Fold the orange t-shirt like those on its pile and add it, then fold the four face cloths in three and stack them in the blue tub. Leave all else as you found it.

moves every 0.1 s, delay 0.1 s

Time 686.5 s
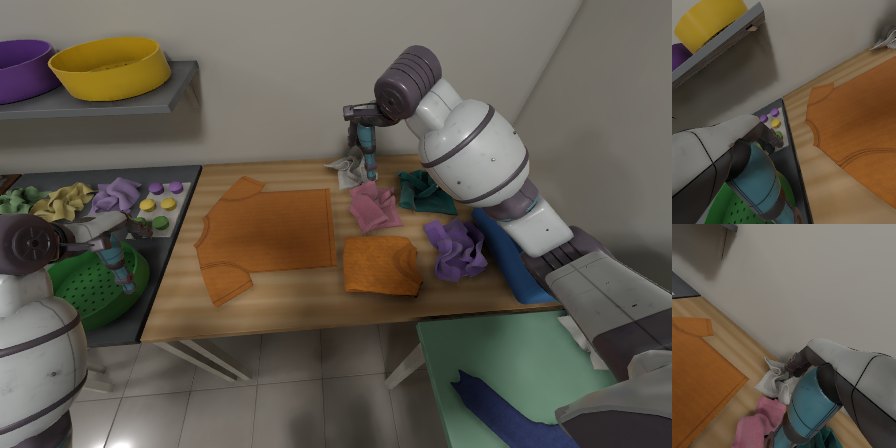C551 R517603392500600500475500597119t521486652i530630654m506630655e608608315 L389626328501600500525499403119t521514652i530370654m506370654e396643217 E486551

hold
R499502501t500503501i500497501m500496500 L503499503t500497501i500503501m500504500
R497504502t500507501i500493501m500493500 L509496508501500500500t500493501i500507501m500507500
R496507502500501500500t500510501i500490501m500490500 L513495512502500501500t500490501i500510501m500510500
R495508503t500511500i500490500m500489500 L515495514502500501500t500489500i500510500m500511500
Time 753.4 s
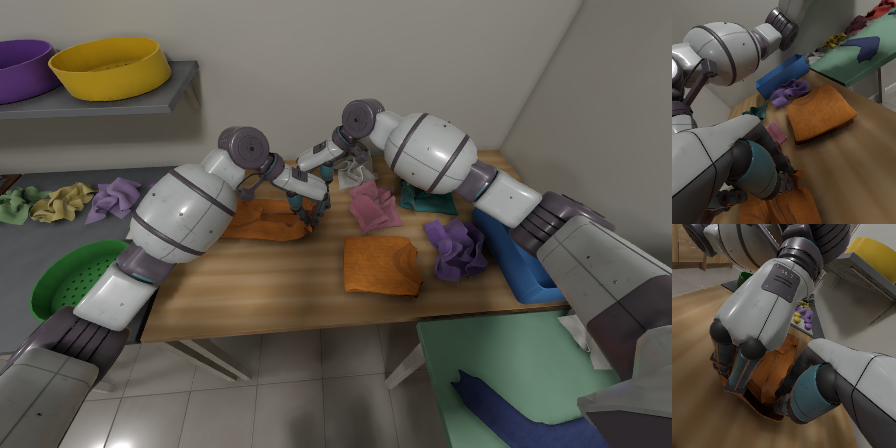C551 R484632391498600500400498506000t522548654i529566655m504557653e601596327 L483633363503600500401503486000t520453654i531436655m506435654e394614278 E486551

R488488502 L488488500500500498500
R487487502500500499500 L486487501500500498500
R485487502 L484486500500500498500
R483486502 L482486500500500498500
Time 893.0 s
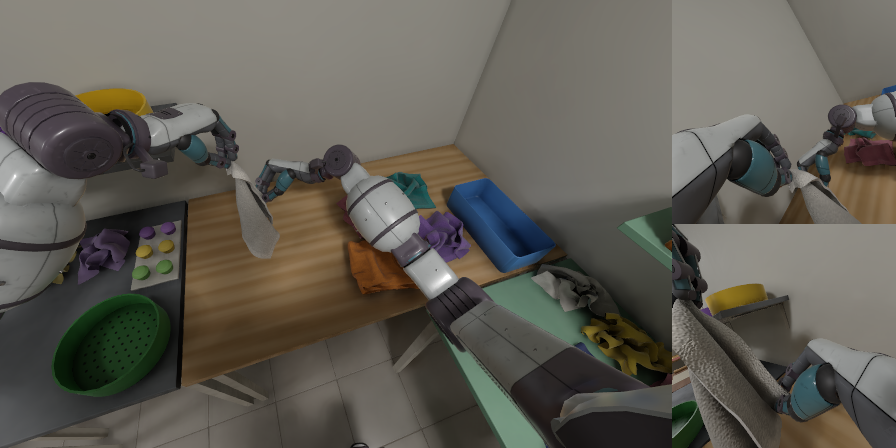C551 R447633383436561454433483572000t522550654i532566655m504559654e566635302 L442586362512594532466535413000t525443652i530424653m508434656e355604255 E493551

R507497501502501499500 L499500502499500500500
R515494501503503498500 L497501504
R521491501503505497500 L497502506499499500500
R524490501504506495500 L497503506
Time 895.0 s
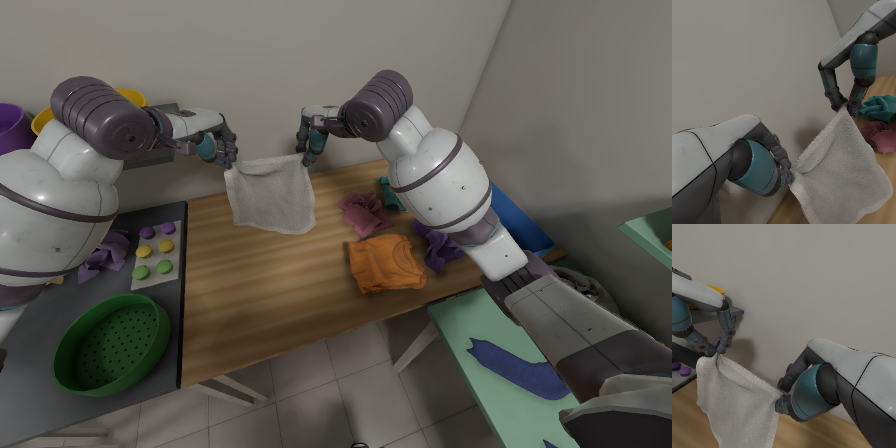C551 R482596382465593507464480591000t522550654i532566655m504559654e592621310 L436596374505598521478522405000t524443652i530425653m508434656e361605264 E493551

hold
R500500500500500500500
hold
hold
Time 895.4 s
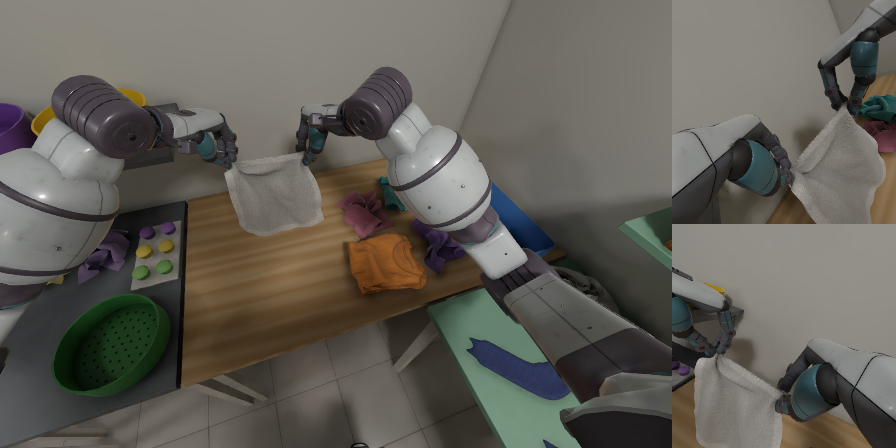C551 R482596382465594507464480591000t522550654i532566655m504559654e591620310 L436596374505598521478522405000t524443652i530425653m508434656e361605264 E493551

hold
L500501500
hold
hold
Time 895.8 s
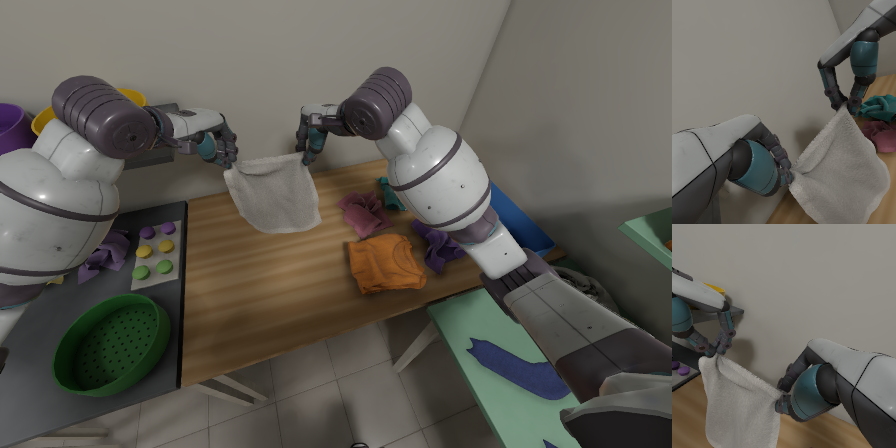C551 R482596382465594507464480591000t522550654i532566655m504559654e591620310 L436596374505598521478522405000t524443652i530425653m508434656e361606264 E493551

hold
hold
hold
hold
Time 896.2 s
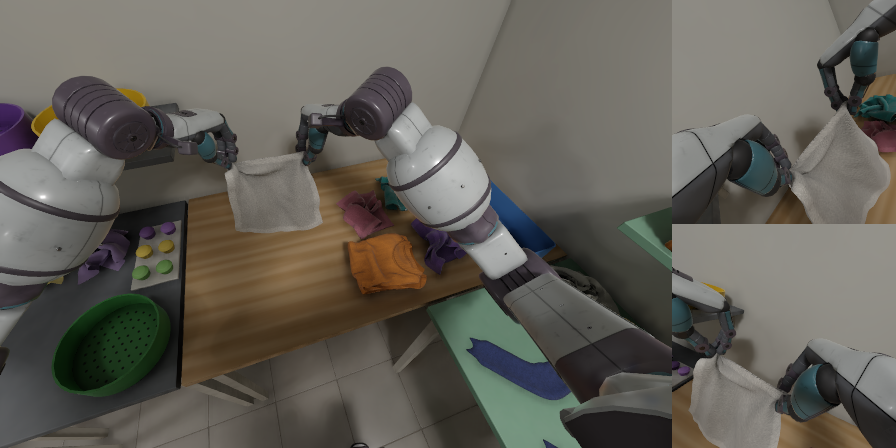C551 R482596382465594507464480591000t522550654i532566655m504559654e591620310 L436596374505598521478522405000t524443652i530425653m508434656e361606264 E493551

hold
hold
hold
hold
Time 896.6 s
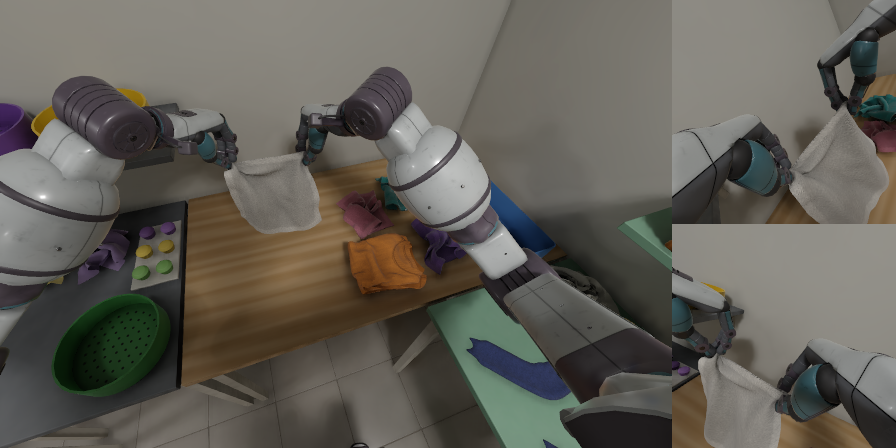C551 R482596382465594507464480591000t522550654i532566655m504559654e591620310 L436596374505598521478522405000t524443652i530425653m508434656e361606264 E493551

hold
hold
hold
hold
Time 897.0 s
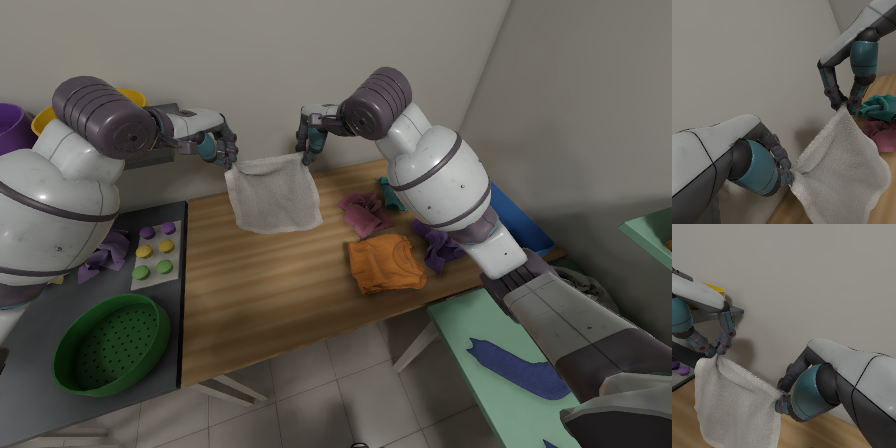C551 R482596382465594507464480591000t522550654i532566655m504559654e591620310 L436596374505598521478522405000t524443652i530425653m508434656e361606264 E493551

hold
hold
hold
hold
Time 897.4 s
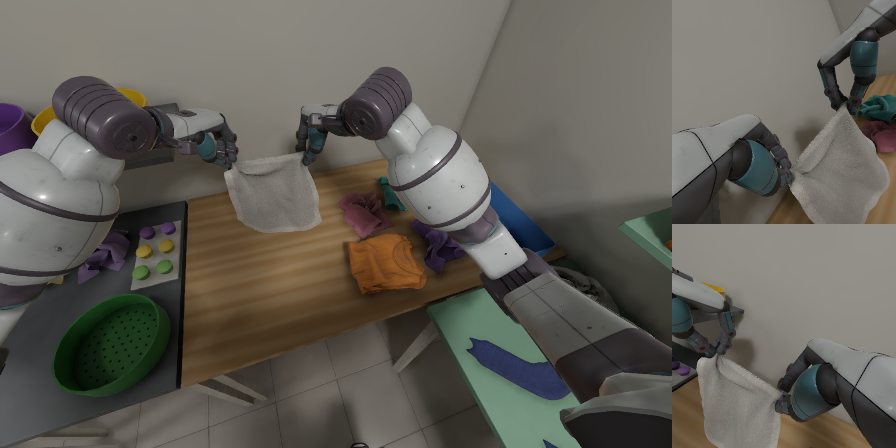C551 R482596382465594507464480591000t522550654i532566655m504559654e591620310 L436596374505598521478522405000t524443652i530425653m508434656e361606264 E493551

hold
hold
hold
hold
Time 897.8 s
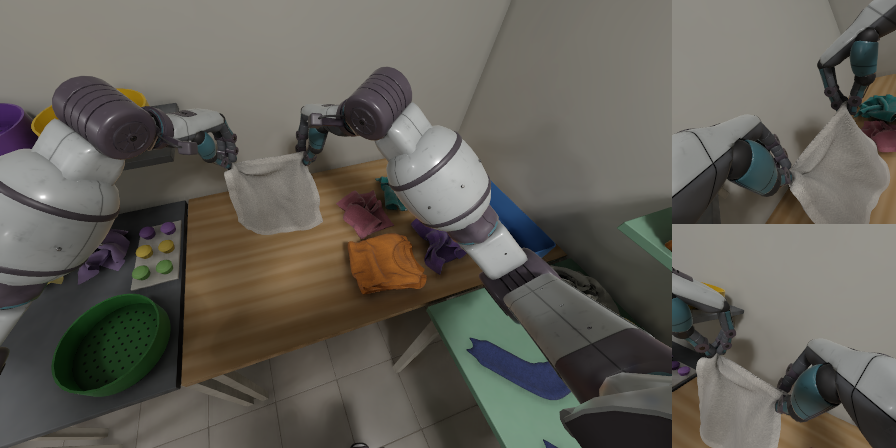C551 R482596382465594507464480591000t522550654i532566655m504559654e591620310 L436596374505598521478522405000t524443652i530425653m508434656e361606264 E493551

hold
hold
hold
hold
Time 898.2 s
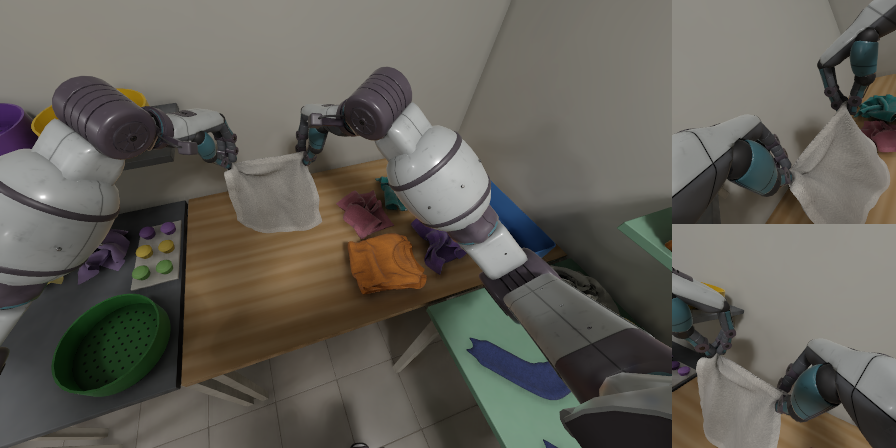C551 R482596382465594507464480591000t522550654i532566655m504559654e591620310 L436596374505598521478522405000t524443652i530425653m508434656e361606264 E493551

hold
hold
hold
hold
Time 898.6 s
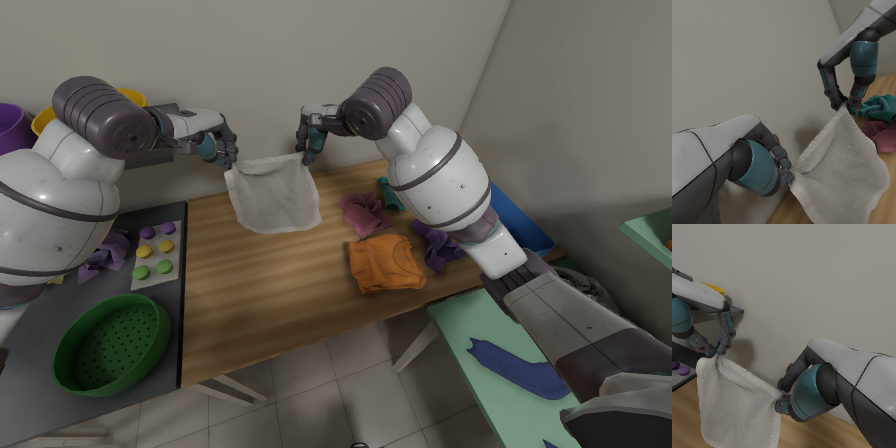C551 R482596382465594507464480591000t522550654i532566655m504559654e591620310 L436596374505598521478522405000t524443652i530425653m508434656e361606264 E493551

hold
hold
hold
hold
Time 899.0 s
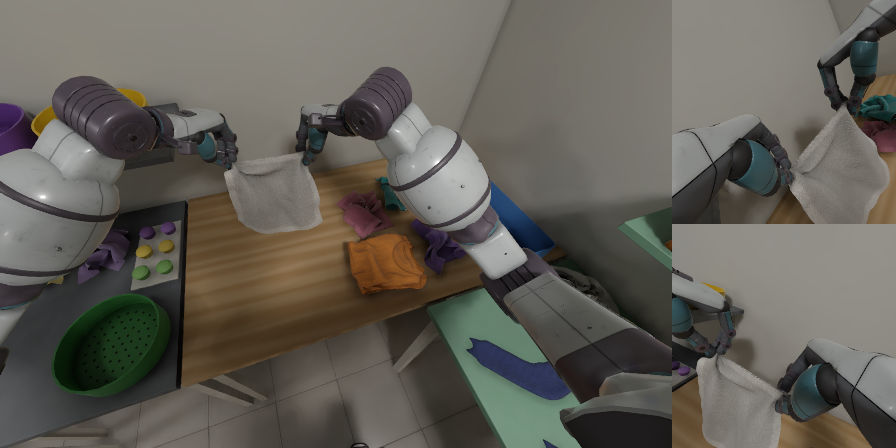C551 R482596382465594507464480591000t522550654i532566655m504559654e591620310 L436596374505598521478522405000t524443652i530425653m508434656e361606264 E493551

hold
hold
hold
hold
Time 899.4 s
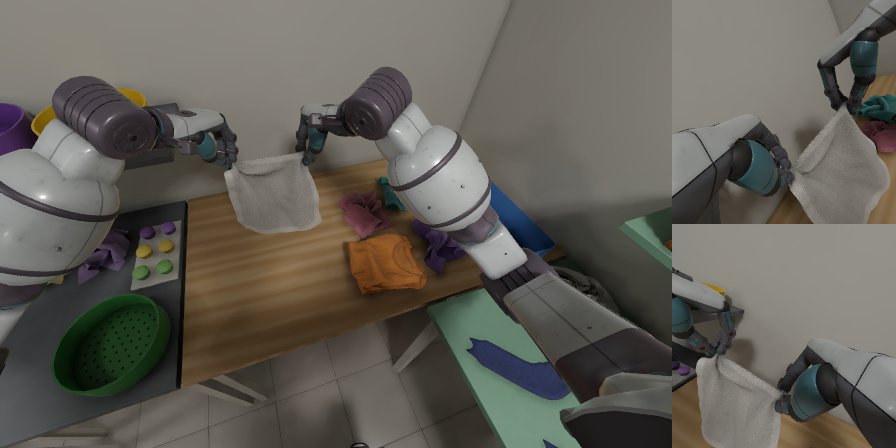C551 R482596382465594507464480591000t522550654i532566655m504559654e591620310 L436596374505598521478522405000t524443652i530425653m508434656e361606264 E493551

hold
hold
hold
hold
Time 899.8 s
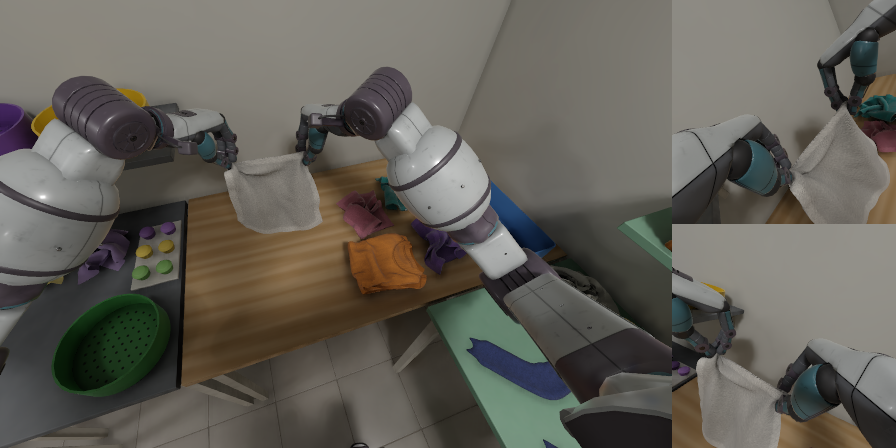C551 R482596382465594507464480591000t522550654i532566655m504559654e591620310 L436596374505598521478522405000t524443652i530425653m508434656e361606264 E493551

hold
R500505507 L498504508
R499510513 L497508515
R498514516 L496511518
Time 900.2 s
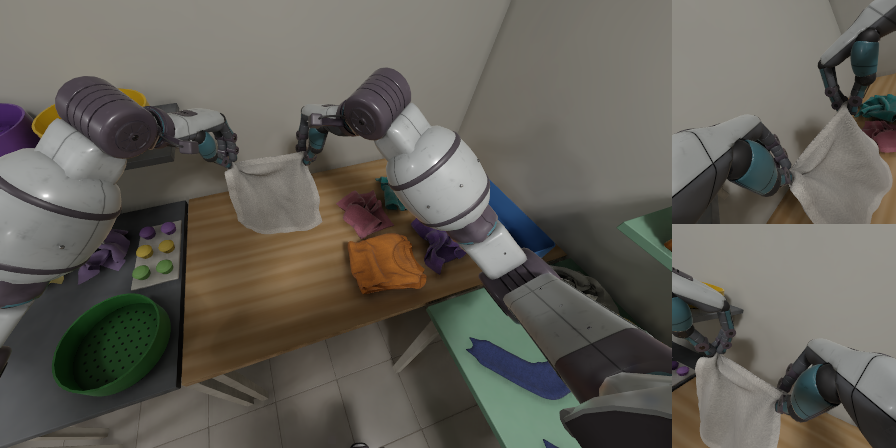C551 R482598385465594507464480591000t522550654i532566655m504559654e591621311 L436598377505598521478522405000t524443652i530425653m508434656e362606266 E493551

R498514516501500500500 L496511517
R498514513 L496512514
R498515511 L496513512
R499516509 L497515509
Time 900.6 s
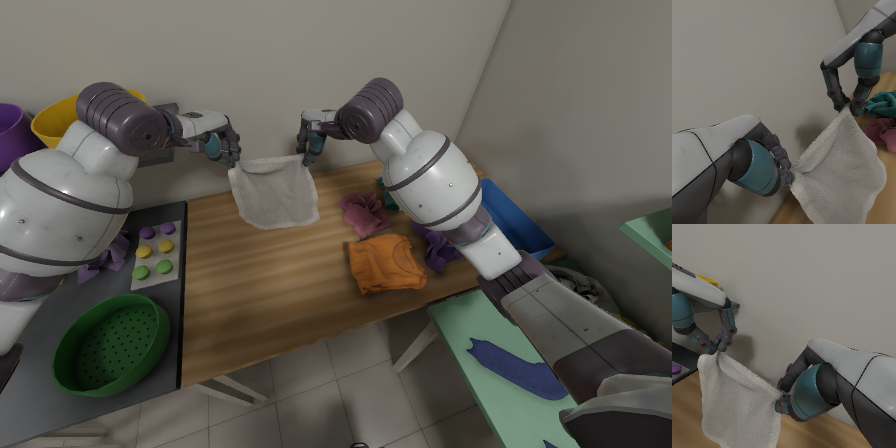C551 R481604391465594507464480591000t522550654i532566655m504559654e590622310 L434603383505598521478522405000t525443652i530425653m508434656e364608267 E493551

R500518508 L498517505
R500520506501500501500 L500519498
R501521502 L502520490499500501500
R503522491 L503521480
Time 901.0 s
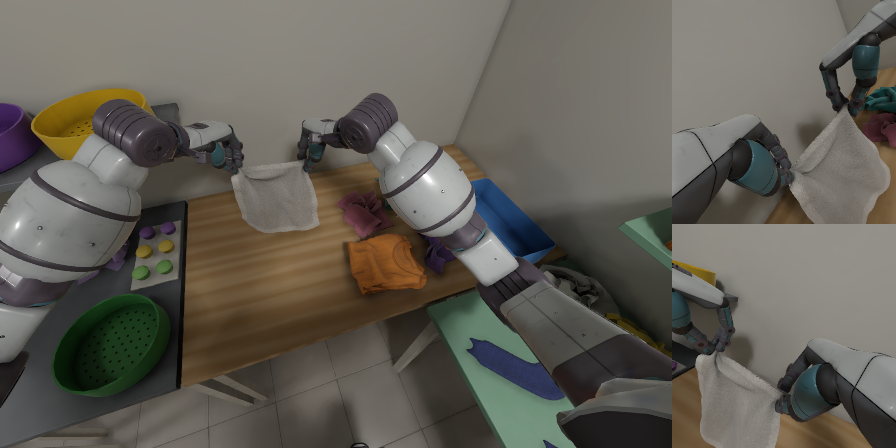C551 R481612393465593507464479591000t522550654i532566655m504559654e590625306 L434610383505598521478521405000t525443652i530425653m508434656e364610263 E493551

R504522481500500499500 L505522474
R505523474499500499500 L505524471499500500500
R505523471498500499500 L505524471498500500500
R505525470 L505525470
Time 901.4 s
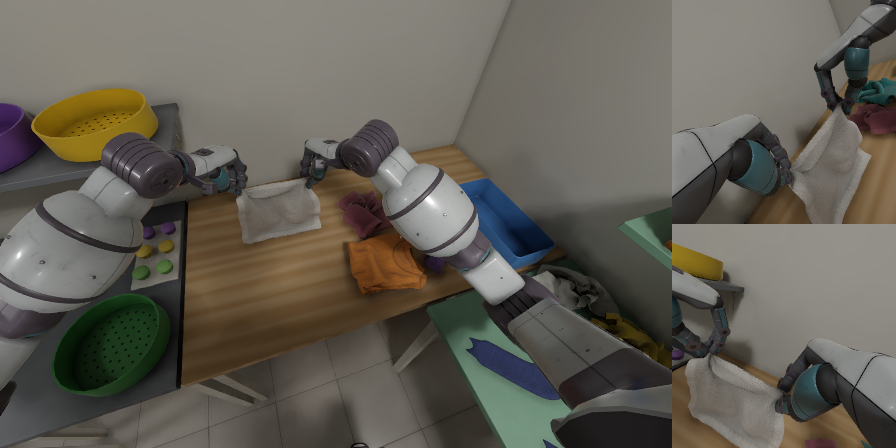C551 R483622384466594507463480591000t522550654i532566655m504559654e595630298 L436620371504598519478520404000t525443652i530425653m508434656e362614253 E493551

R505525471498500500500 L505526470498500501500
R505525470498500500500 L505527470
R506524470498500499500 L505527471498500501500
R506526471 L505528471
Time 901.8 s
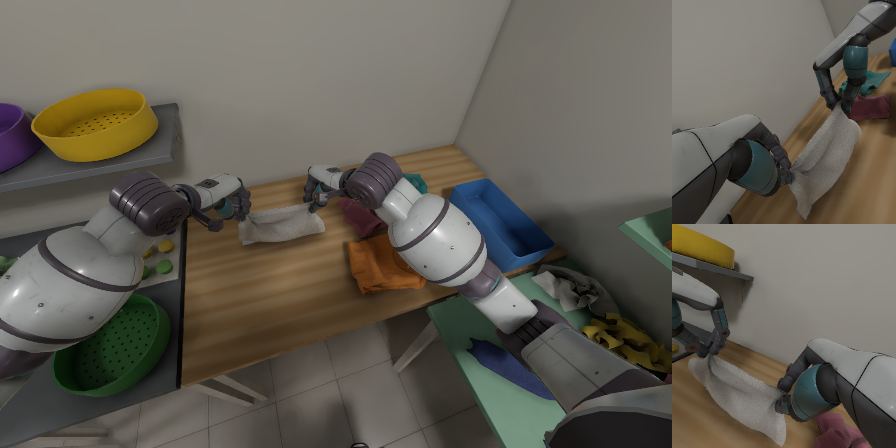C551 R485632371466594504464483592000t522550654i532566655m504559654e600635286 L439631359503598517478518404000t525443652i530425653m508434656e360616241 E493551

R505526473498500499500 L505528471498500500500
R505527473 L505528472498500500500
R505524474498500499500 L504527474498500501500
R505524475e512504477 L504525474498500501500
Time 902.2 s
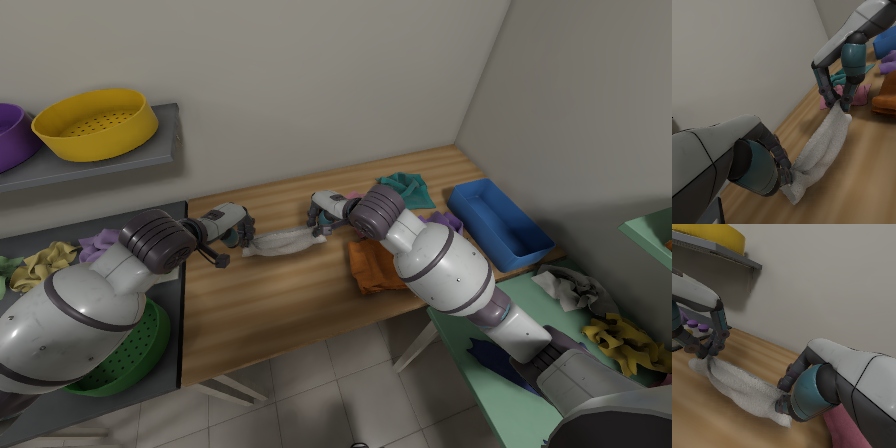C551 R487643359468595502464485592000t522550654i532566655m504559654e605639275 L441643347503599515478515404000t525443652i530425653m508434656e359618229 E493551

R504521477498500500500e511503479 L504523475
R504520477498500500500e510503479 L504521477498500500500
R504518479 L504520478
R504516481499500499500 L503517480498500501500
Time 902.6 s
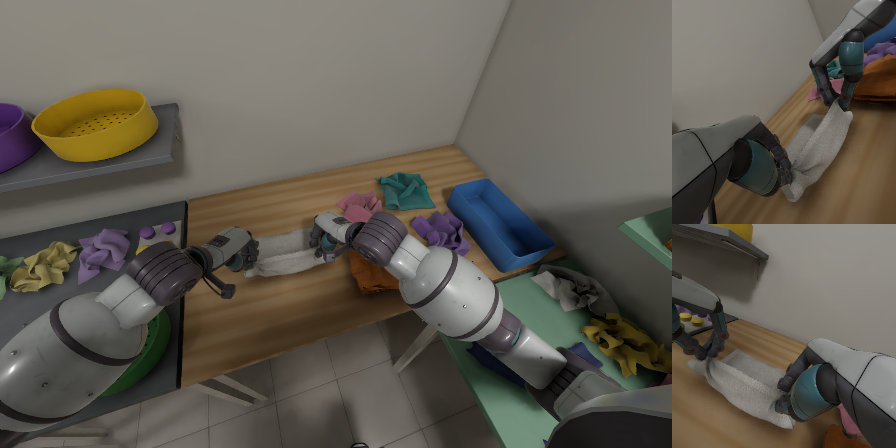C551 R489652350468595501464487592000t522550654i532566655m504559654e609640266 L443652337503599513478514403000t525443652i530425653m508434656e359619220 E493551

R503515482 L503516481
R503513484499500499500 L503514484
R503512485 L502513485499499500500
R503510487498500500500 L502511487
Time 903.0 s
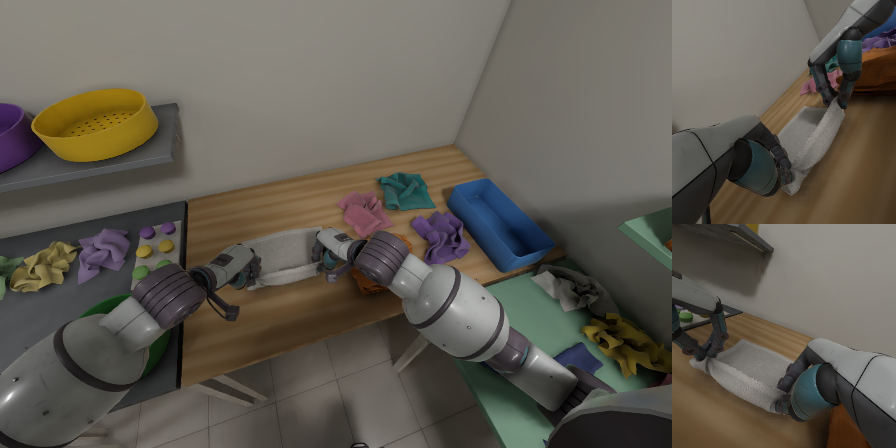C551 R490658343469595500464488592000t522550654i532566655m504559654e611641259 L444658329503599512478512403000t525443652i530425653m508434656e359619213 E493551

R502510488 L502510487499500500500
R502509488 L502509488
R502508489 L501509489499500501500
R501504494 L501505494499500501500
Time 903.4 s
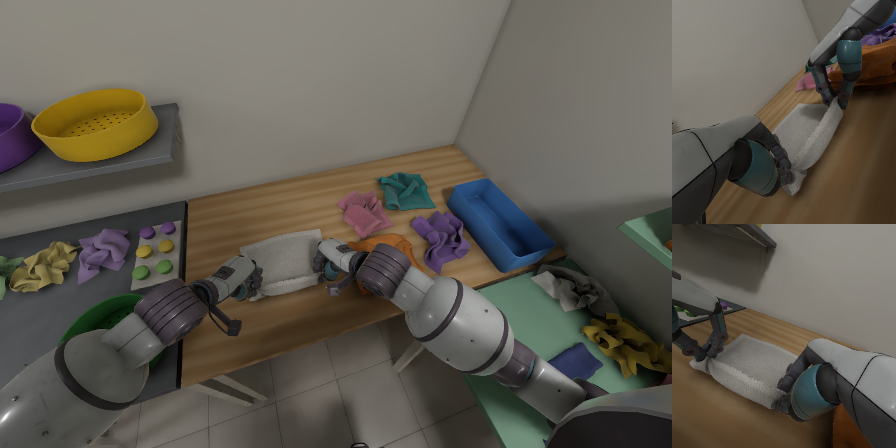C551 R491661337469595498464490593000t522550654i532566655m504559654e613642254 L445662324502599511478511403000t525443652i530425653m508434656e359619209 E493551

R501502498
hold
hold
hold
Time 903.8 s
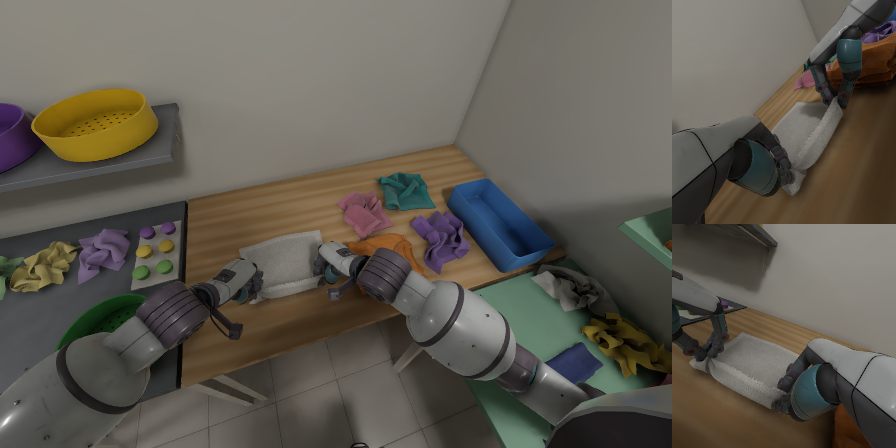C551 R491662337469595498464490593000t522550654i532566655m504559654e613642253 L445662324502599510478510403000t525443652i530425653m508434656e359619209 E493551

R499498505497500498500 L499497504498499500500
R498496510494500497500 L498493510495498501500
R497495515492500496500 L497490516493497502500
R497496518490500495500 L497491520491497502500
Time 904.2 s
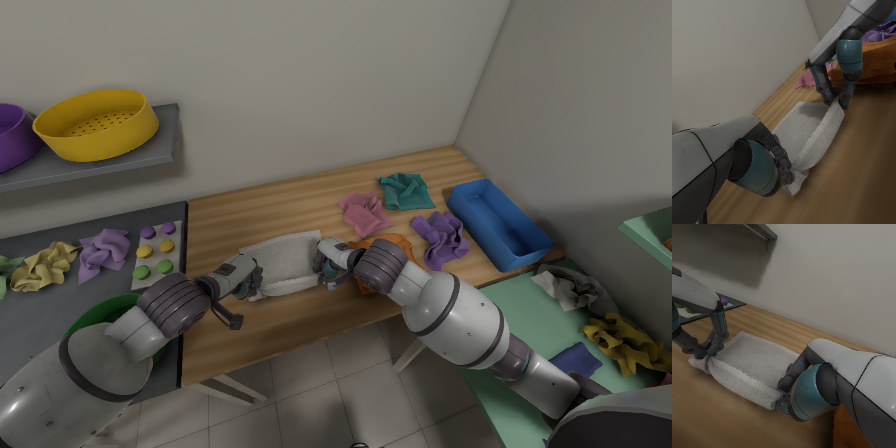C551 R490661340472596492463497593000t522550654i532566655m504559654e610642261 L444660327501600505480505402000t524443652i530425653m508434656e361621216 E493551

R496498522488500493500 L496494523489497502500
R495500524487499492500 L495498526488496502500
R494503525486499491500 L495503528488495502500e513506544
R495505524487499491500 L496508528488496502500e514505541
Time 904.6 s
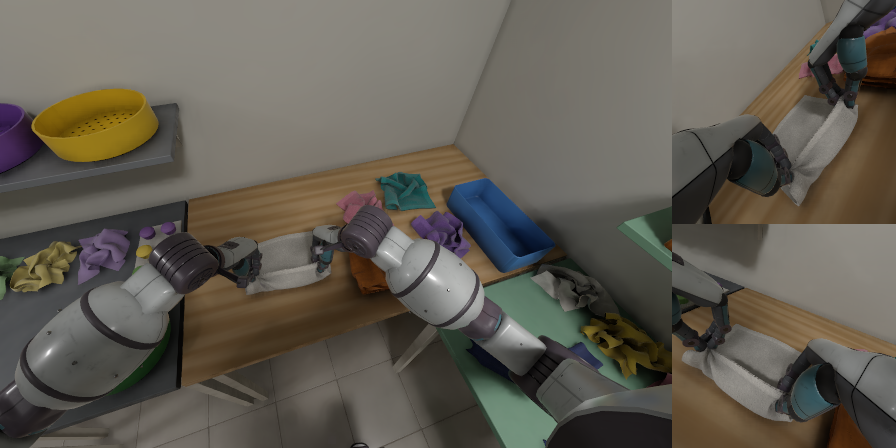C551 R488661349483595474464519591000t522550654i532566655m504559654e599640278 L442659337498599488486488402000t524443652i530425653m508434656e365624233 E493551

R496507520489499491500 L496511524489498502500e514505535
R497508516490499492500 L496513519490499501500
R498507512492499494500 L497513515492499501500
R498505509495500496500 L497511512495499501500
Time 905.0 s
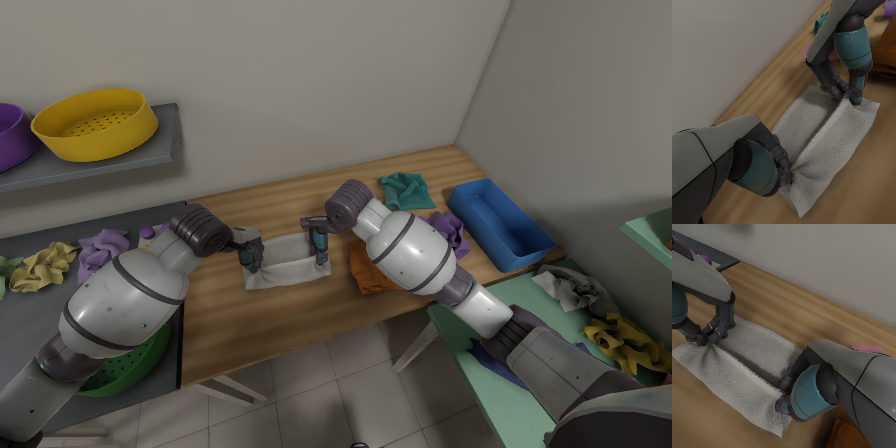C551 R487664355494591459465536587000t522550654i532566655m504559654e590637290 L441664345497596473488473405000t525443652i530425653m508434656e371626245 E493551

R499504504497500498500 L498507506498500501500
R500501501 L499503501
hold
R501500500
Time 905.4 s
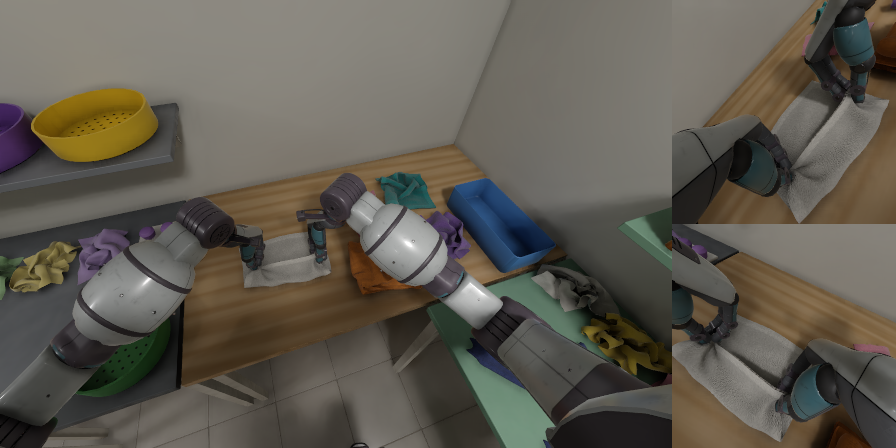C551 R487665356496590457466539585000t522550654i532566655m504559654e588637292 L441666346496596471488471405000t525443652i530425653m508434656e372626248 E493551

Ri497476489m503491495 L500501499500500500500t501472486
Rt503524489i497486493m502498497 Lt500484492i499510496m498506495
Rt501500497i499508500m501515501 Lt498508499i499499499m498491498
Rt500481500i500517501m499527503 Lt497524501i500491501m499483499
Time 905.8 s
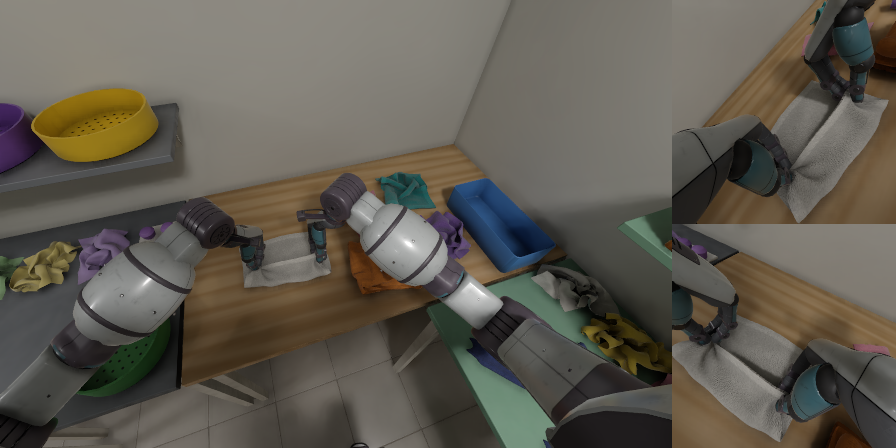C551 R487665356496590457466539585000t521551653i530568655m505563654e588637292 L441666346497596471488470405000t524444651i530425653m506433654e372626247 E493551

Rt501478500i500520500m501523501 Lt497527502i500489502m500480500
Rt500480501i500514499m502515499 L500500500m500487501
Rt500492500i500505499 Lt500508501i500497501
Rt500499500m501505500
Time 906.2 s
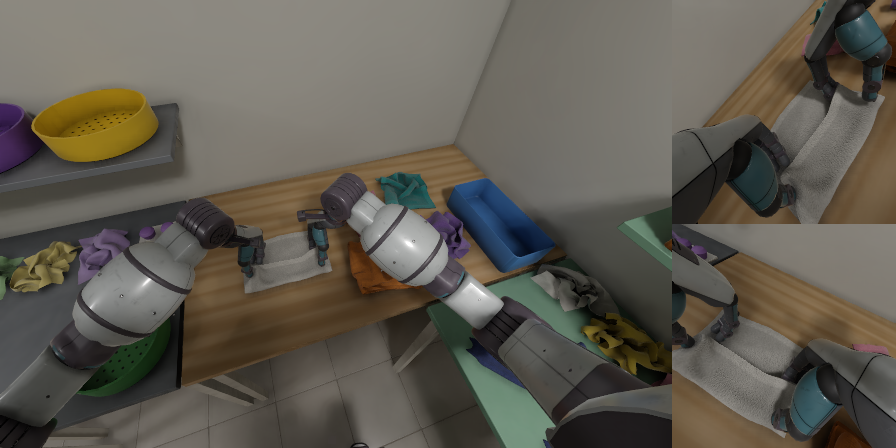C551 R487665356496590457466539586036t521529653i530587655m506585653e588637292 L440666346496596471488471405036t521470653i530414655m506414654e372626247 E493551

Ri500499500
hold
Rm500503501
hold
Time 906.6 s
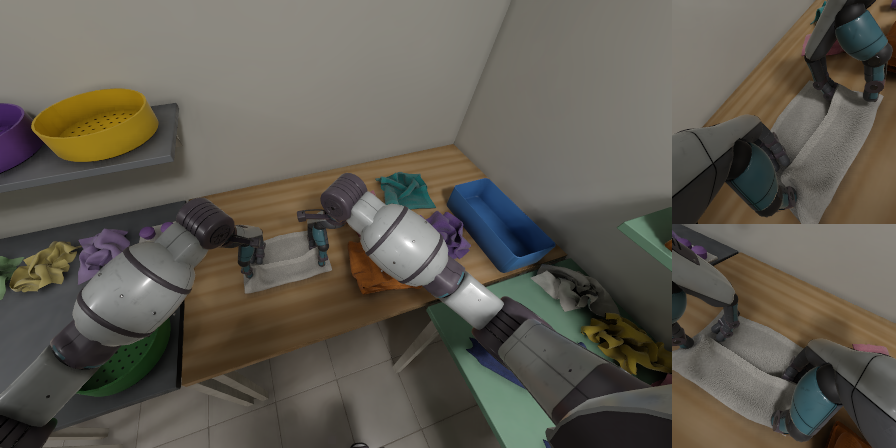C551 R487665356496590457466539586035t522530653i530586655m507586653e588637292 L440666346496596471488471405036t521470653i530415655m506414654e372626247 E493551

R500499500501500500500m499503502 L500498500
R499491502503500500500 L498491501502499500500
R499482505506499500500m499502502 L496483502504498500500
R498480509510499499500m500499500 L494481504507497499500
